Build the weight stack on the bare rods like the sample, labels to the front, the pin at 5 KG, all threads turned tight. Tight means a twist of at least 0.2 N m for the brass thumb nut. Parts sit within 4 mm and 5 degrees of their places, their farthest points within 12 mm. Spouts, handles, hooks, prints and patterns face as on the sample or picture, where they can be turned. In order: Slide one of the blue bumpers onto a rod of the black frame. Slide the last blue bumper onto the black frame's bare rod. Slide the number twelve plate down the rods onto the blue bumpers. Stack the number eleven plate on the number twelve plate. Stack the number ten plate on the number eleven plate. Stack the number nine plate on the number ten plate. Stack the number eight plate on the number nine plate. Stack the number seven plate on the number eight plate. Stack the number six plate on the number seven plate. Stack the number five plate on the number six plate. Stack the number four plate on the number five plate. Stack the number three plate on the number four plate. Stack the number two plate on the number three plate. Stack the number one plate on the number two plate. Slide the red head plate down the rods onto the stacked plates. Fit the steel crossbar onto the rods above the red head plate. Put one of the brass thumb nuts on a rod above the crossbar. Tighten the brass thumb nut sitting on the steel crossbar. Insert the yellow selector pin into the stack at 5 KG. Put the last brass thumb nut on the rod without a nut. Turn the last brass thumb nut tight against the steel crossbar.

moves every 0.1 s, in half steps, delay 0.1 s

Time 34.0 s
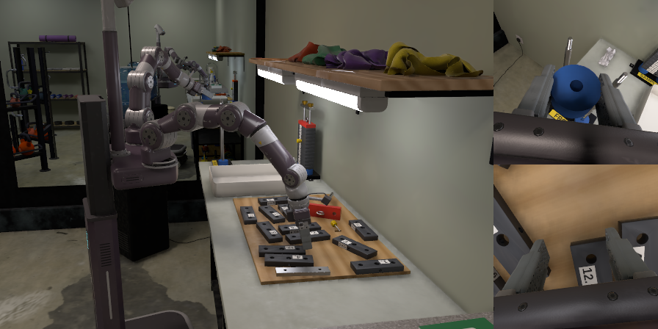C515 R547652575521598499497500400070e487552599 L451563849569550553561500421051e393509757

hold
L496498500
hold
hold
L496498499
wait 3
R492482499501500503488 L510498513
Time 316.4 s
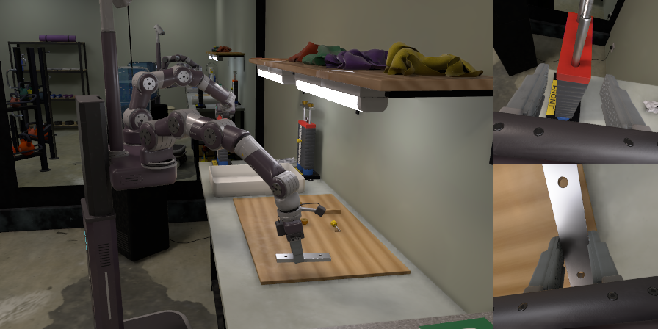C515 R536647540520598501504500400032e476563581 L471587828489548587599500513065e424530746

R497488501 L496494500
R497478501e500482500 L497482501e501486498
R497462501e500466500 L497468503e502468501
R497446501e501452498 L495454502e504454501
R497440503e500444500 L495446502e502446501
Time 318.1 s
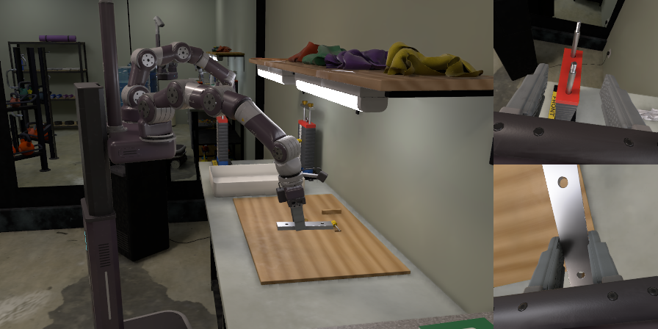C515 R536622540520598501504500400032e476537581 L472561828489548587599500512065e424504746

R493488523498488499500
R490482548496472500500
R487474581492454499500
R483468607489438500500 L496498500
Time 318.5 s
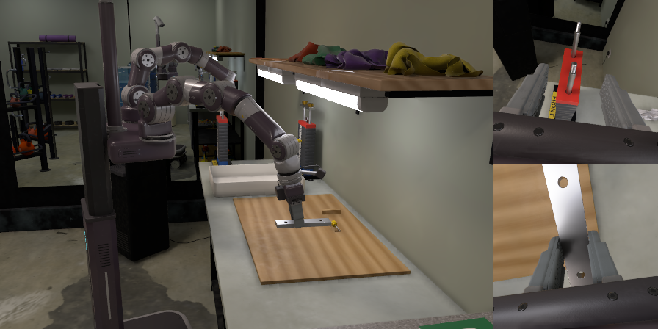C515 R535620546521598501518497402032e476528586 L472561828489548587599500513065e424504746

R478466625488428502500
R478466631489424500500
R478466631489424500500
R480464632489422500500 L498498495502502501500
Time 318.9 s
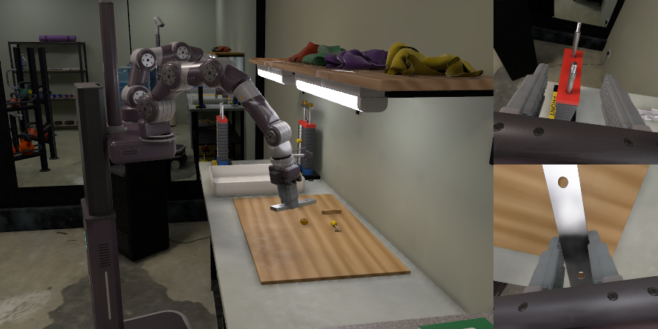C515 R531615573520598502565488425032e474512601 L471561828489548587599500513065e424504745

R480464632489422500500 L497494480504506501500
R481466630489422500500 L499488459504512501500
R481466630490422498500 L502480425507520503500
R481466630492422499500 L507480395511528504500
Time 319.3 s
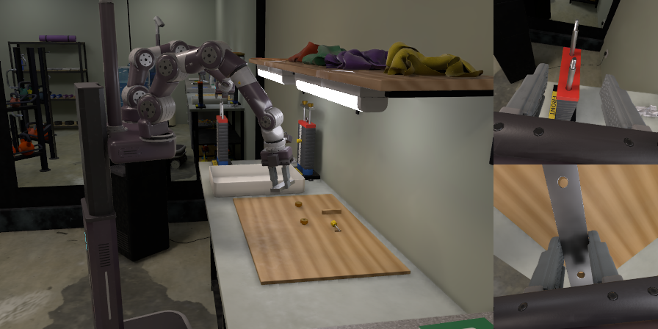C515 R527608600518598503595483474032e470501616 L472560821494545589600501506065e420500739

R481466630490420498500 L513486376514532503500
R482466631490420498500 L518494369514534501500
R484466633490422498500e489486539 L525504368513536499500e480476447
R485464634491422496500 L526510368513538499500
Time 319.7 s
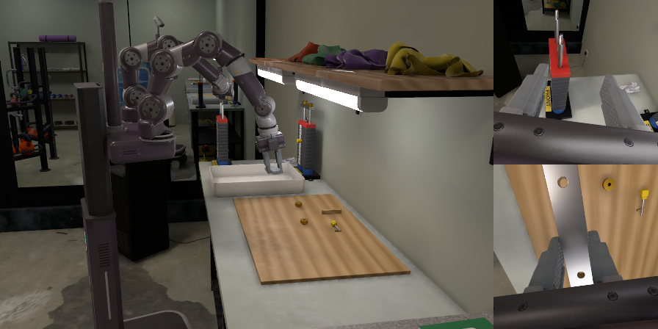C515 R523602628517598505593482532032e465495631 L476558795515536592598504482065e413496726

R486464632491420496500 L531514368512538496500
R482466633491420496500 L529518367511536494500
R484466632491422496500 L528520365511536494500
R484466632491422494500 L528524365509536493500
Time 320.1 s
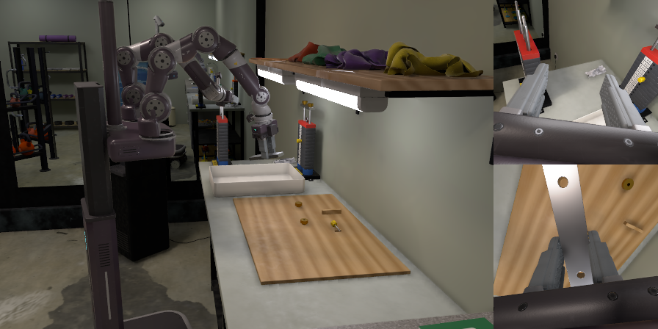C515 R519596656516598506559485579032e460491643 L483561766540526588590504458065e412497716

R486466632493420495500 L528528365507536492500
R486466632493420495500 L528530365506536491500
R486466632491422494500 L525532366506536491500
R484466632491422494500e497506533 L521536366505536493500e524530441
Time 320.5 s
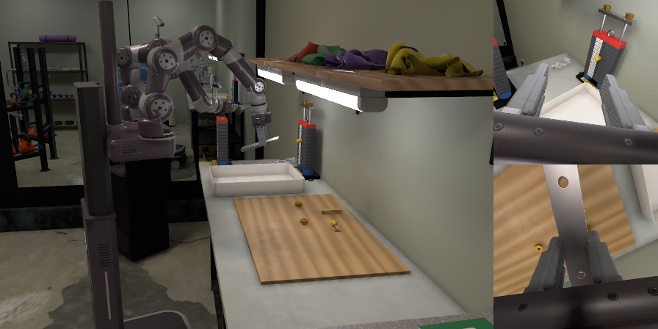C515 R516589683516598508505491599032e458491655 L489567738562518576577502436065e414503706

R484468627491426494500e498518555 L517542365503534493500
R488470616493432495500e500518554 L519548372503532493500
R491476589495448496500e505516543 L537548407503528493500
R493482562497464497500e503510529 L554544450500522496500
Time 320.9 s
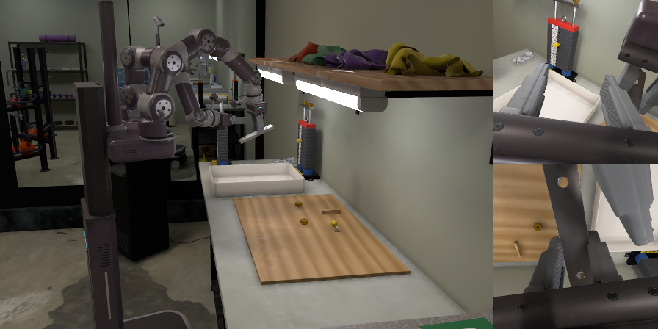C515 R513584709515598510455498589032e457495666 L494576711579512560561501421065e419513694

R496490533499482497500 L554530489499512497500
L543516511
L523506513
hold
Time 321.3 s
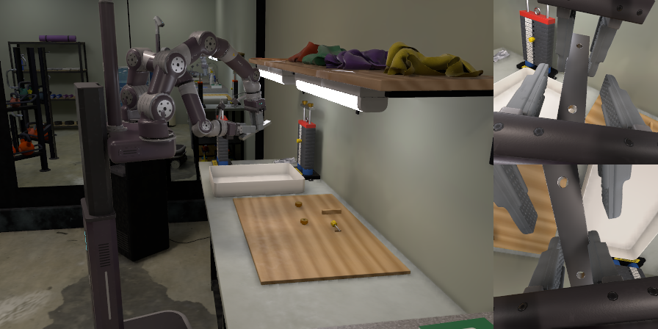C515 R513583715515598511445499584032e457495667 L505582710583511555555500417065e425518695

L498498499500502500500
hold
L497498501
hold
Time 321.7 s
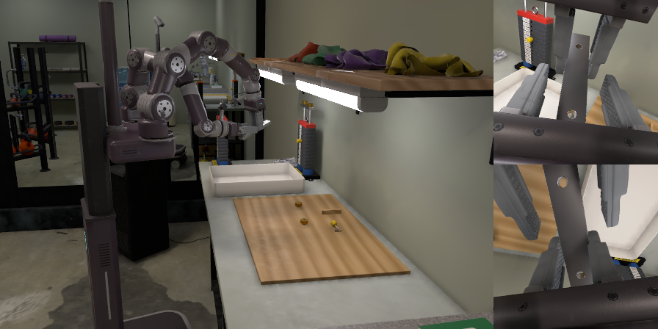C515 R512582714515598511445499584032e457495667 L505582710583511554554500416065e425518695

hold
L504504501497500501483
L507510503497500503460
L506508502497500503460
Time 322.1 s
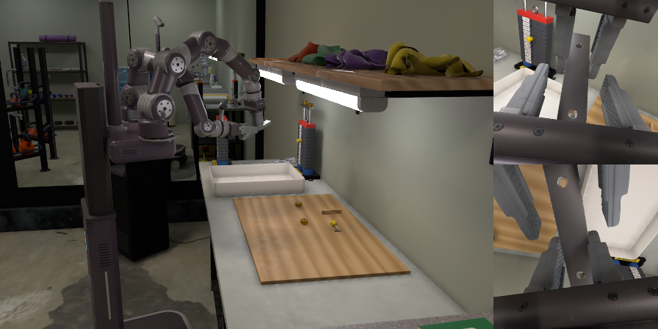C515 R513583714515598511445499584032e457495667 L506583710583512554554500416056e425518695

L500504500499500502469
hold
hold
R494492500499500502500
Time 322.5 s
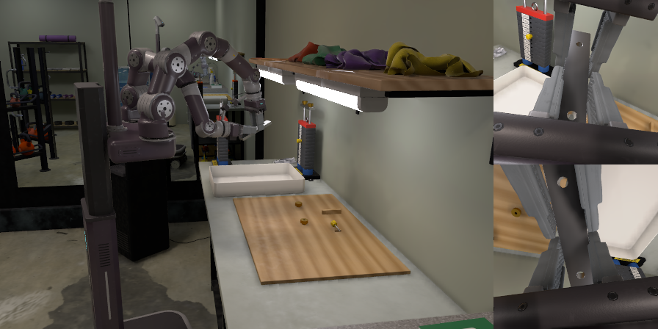C515 R513583714515598511445499584032e457495668 L507584710583513554555500416032e425519696

hold
hold
R498496499500500500500
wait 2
R496494500
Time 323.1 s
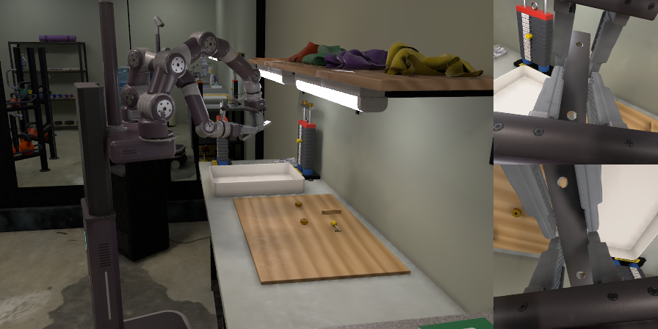C515 R513583714515598511445499584032e458496668 L507584710583513554555500416032e426519696

hold
R496494499
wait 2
R498494499500500500520
R496496500
R496492500
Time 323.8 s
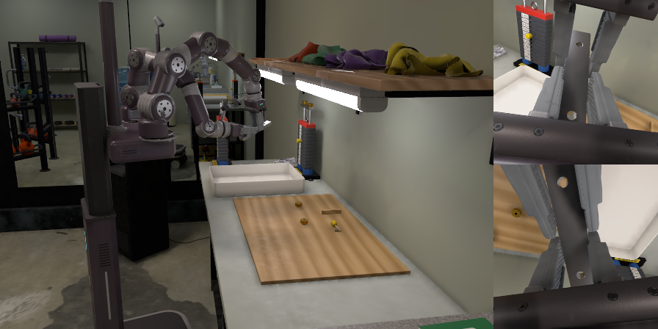C515 R513583714515598511445499584052e458495668 L507585710583514554555500416032e426519696

hold
R494496498
hold
hold
